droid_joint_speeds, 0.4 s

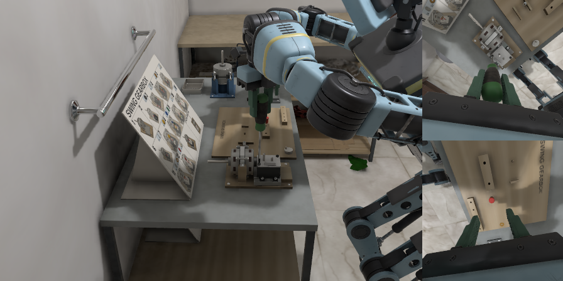R joints 131 59 -84 120 -82 98 -25, 448 -269 126, 1 0 -100, 100 -6 1, 53. L joints 144 22 -86 92 109 -101 11, 502 77 231, 0 1 -100, -87 -48 0, 31. Torso joints 290. Base. Camera 596 1053 721, 3 -86 -51, -100 -2 -3

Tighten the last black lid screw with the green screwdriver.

[0.01, 0.00, 0.00, 0.00, 0.00, 0.00, 0.00, 0.52, 0.17, 0.00, -0.24, -0.03, 0.15, 0.15, 2.09, 1.00, -0.002, 0.000, 0.000, 0.000]
